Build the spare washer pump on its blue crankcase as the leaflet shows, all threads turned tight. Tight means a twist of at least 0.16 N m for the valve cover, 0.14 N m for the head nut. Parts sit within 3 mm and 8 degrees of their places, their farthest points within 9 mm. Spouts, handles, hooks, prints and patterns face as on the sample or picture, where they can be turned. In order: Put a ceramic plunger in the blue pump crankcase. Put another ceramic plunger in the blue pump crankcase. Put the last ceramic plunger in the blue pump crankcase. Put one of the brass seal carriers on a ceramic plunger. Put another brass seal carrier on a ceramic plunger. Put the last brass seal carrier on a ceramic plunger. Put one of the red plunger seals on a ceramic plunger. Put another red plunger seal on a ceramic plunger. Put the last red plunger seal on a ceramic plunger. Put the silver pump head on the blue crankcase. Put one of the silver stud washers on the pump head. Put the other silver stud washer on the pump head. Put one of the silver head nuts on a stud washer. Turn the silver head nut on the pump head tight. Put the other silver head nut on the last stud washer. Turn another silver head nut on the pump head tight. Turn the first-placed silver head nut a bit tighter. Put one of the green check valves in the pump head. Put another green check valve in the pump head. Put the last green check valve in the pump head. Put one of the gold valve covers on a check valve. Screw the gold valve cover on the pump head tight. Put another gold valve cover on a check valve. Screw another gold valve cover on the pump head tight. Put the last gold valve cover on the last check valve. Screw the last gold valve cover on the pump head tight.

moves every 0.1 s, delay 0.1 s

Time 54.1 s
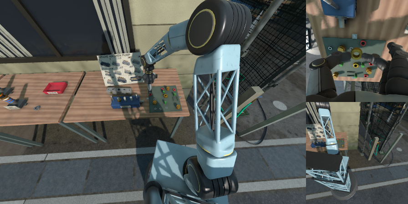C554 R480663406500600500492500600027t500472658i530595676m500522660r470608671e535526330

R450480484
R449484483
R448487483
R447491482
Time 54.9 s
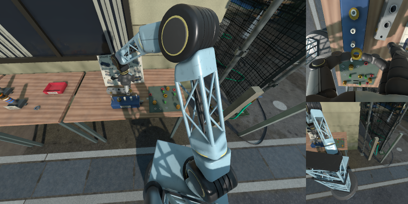C554 R441658393501600500492500600027t500472658i530595676m500522660r470608671e514530327

R471530490
R485527494
R494520498
hold
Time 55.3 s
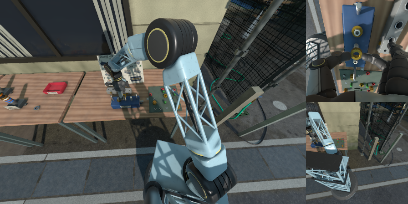C554 R433668390500600500493500600027t500472658i530595676m500522660r470608671e508535329

R500503500
R500500500
hold
hold
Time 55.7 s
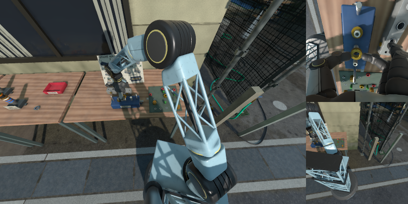C554 R432669390500600500492500600027t500472658i530595676m500522660r470608671e507536330

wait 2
R500501499
R500503499
R500506499
R501507499
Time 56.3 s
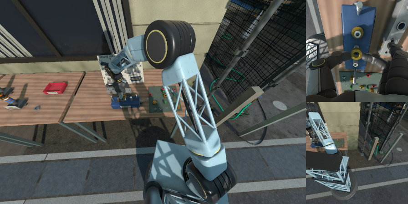C554 R432671389500600500492500600027t500472658i530595676m500522660r470608671e507536330

R501509499
R501511500
R500514500
R500516500
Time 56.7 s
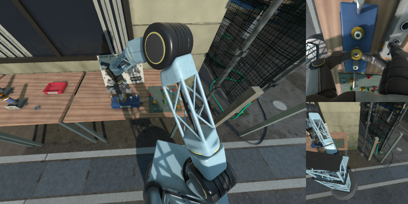C554 R433675389500600500492500600027t500472658i530595676m500522660r470608671e506538332

R500514499
R501511500
R501506500
R501503500
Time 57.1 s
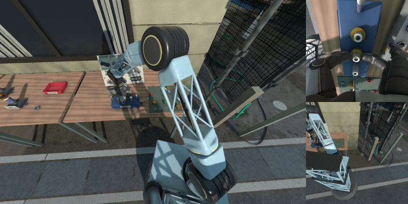C554 R433680389500600500492500600027t500472658i530595676m500522660r470608671e504540333

R500501500
Rm500484493
hold
hold
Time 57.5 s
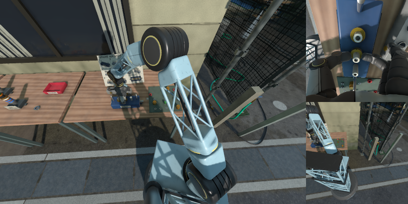C554 R432680389500600500492500600027t500472658i530595676m500523660r470608671e504540333

Rt500506498m500492497
R501499500t500499500m500499500r500501500
Rm500501500
R500498500
R500492500t500498500m500502500r500500501
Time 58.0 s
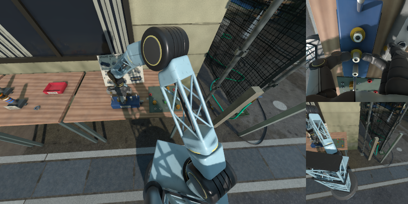C554 R433680389500600500492500600028t500472658i530595676m500523661r470607670e504540333

R501485500t500496500i500512494m500505500r500507495e507494497
R507473502t500495500i500517491m500507500r500510493e514487494
R515464503t500497500i500517490r500507495
R527461506500497500500i500516489r500513490
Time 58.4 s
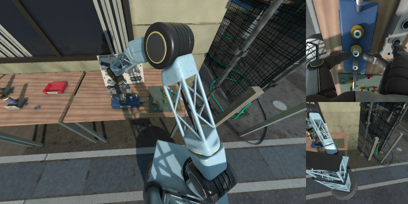C554 R435670390500600500492500600038t500468658i530610668m500529661r470614666e509535330

R539465509500493500500i500513490
R548475512499488500500i500510492r500505496
R552484512499484500500i500506495r500505496
R555493512499483500500
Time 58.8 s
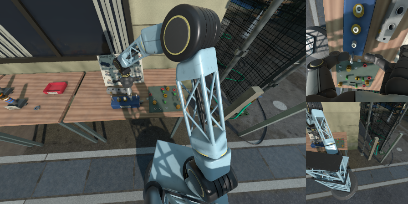C554 R453660394500600500477500597040t500467658i530623658m500530661r470621660e523527327

R555499512500483500500
R555504513500483500500r500503497
R554507513500482500500
R554510513500482499500r500503497
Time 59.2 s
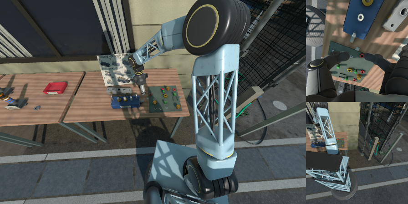C554 R475660399499600500454499589040t500467658i530624657m500530661r470622659e536524328

R554513512500482499500r500504496
R553516511499483500500r500504496
R553519512500483500500
R552521512500483500500
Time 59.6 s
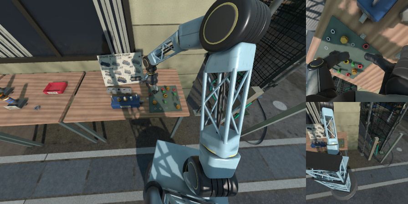C554 R497667404500600500433500575040t500467658i530624657m500530661r470622659e548526330

R550523511500483500500r500504496e532511513
R548526511500483500500e532514515
R547530511500484500500
R539533509500489500500
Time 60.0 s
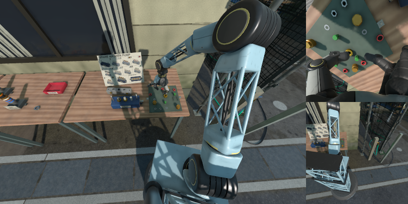C554 R518679410500600500416500555040t500467658i530624657m500530661r470622659e561531336

R531533507500494500500
R519528504501497499500
R509519501
R502509500
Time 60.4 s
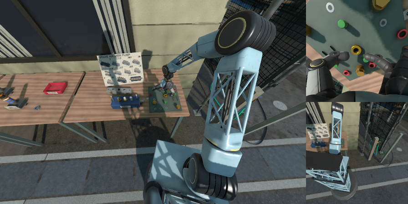C554 R525689411500600500414500551040t500467658i530624657m500530661r470622659e565537342

hold
hold
hold
hold
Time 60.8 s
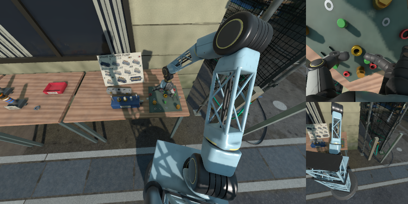C554 R525689411500600500414500551040t500467658i530624657m500530661r470622659e565537342

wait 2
R500505500
R500510499
R500512499
R500510500t500502500m500498500r500503497
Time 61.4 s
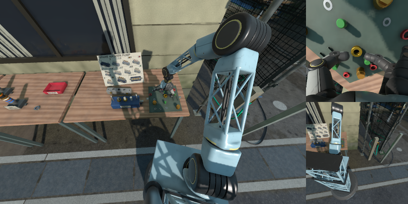C554 R525692411500600500414500551040t500467658i530624657m500530661r470622659e565538343

R501507500t500506500m500494500
R501505500
Rm500494500
Rt500503500m500494500
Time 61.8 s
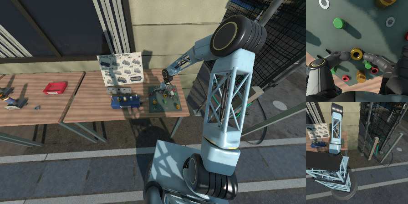C554 R525695411500600500414500551029t500472658i530624657m500524661r470621660e564540345

Rt500498500m500498500
Rt500501498i500498502m500494497r500502498
Rt500505496i500493506m500489494r500499501
Rr500496503
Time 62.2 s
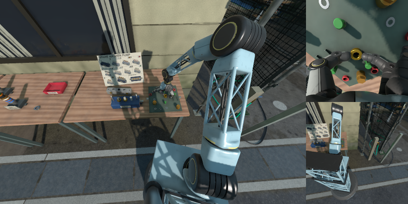C554 R525695411500600500414500551028t500471658i530622659m500522660r470620661e564539345

R500500500t500508497i500492506m500488495r500495504
Rt500509496i500492506m500487494r500494504
Rt500510496i500492506m500486494r500492505
R500496500i500492505m500485493r500492505
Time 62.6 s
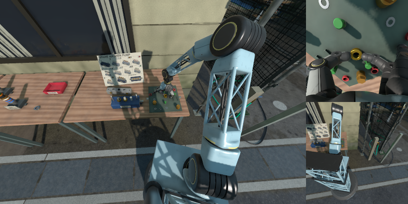C554 R525695411500600500414500551027t500472658i530612667m500522660r470612667e564540345

R499489500t500511496i500492505m500484493r500492505
R492478498500501501500t500511495i500493504m500484492r500492505
R482467495500503501500i500492504r500492505
R470460492500507500500i500493504r500493504
